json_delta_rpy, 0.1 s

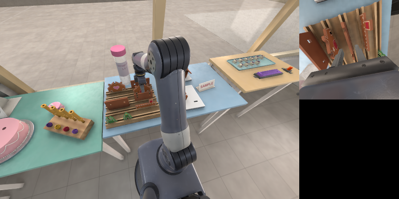R 512 68 132, -13 0 -99, -99 0 13, 38. Base. Head -14 53. Camera 13 136 668, 58 -15 -80, -24 -97 0

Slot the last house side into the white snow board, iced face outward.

{"arm": {"position": {"x": -1.8, "y": -1.9, "z": -3.6}, "grip": 0.20}}
